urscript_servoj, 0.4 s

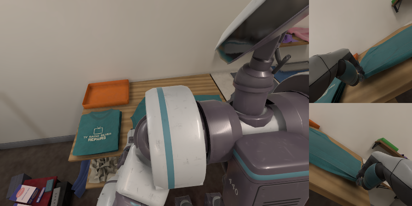R joints 65 74 -122 138 -51 -78 117, 376 -273 826, 50 0 -87, 87 1 50, 0, tips 22 43 154, 30 63 155, 5 62 154. L joints -34 27 11 135 -8 -20 36, 376 338 823, 51 0 -86, -86 1 -51, 0, tips 22 -47 154, 30 -65 156, 4 -59 153. Torso joints 519. Base. Camera -175 224 1660, 71 -2 -71, -9 -99 -6
servoj([1.1325, 1.2932, -2.1257, 2.4098, -0.8902, -1.3560, 2.0365]) # right
rq_move(255) # right
set_thumb([0.022, 0.043, 0.154]) # right
set_index([0.030, 0.063, 0.155]) # right
set_middle([0.005, 0.062, 0.154]) # right
servoj([-0.5898, 0.4750, 0.1852, 2.3553, -0.1365, -0.3454, 0.6297]) # left
rq_move(255) # left
set_thumb([0.022, -0.047, 0.154]) # left
set_index([0.030, -0.065, 0.156]) # left
set_middle([0.004, -0.059, 0.153]) # left
set_torso([0.519])
set_base([0.000, 0.000, 0.0000])

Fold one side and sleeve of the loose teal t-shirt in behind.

servoj([1.1026, 1.2924, -2.1067, 2.4036, -0.8991, -1.3548, 2.0373]) # right
set_thumb([0.027, 0.085, 0.135]) # right
set_index([0.028, 0.035, 0.141]) # right
set_middle([0.007, 0.050, 0.147]) # right
servoj([-0.5948, 0.4684, 0.1825, 2.3479, -0.1410, -0.3357, 0.6277]) # left
set_thumb([0.027, -0.087, 0.135]) # left
set_index([0.028, -0.036, 0.141]) # left
set_middle([0.007, -0.048, 0.147]) # left
set_torso([0.520])
set_base([0.000, 0.000, -0.0001])
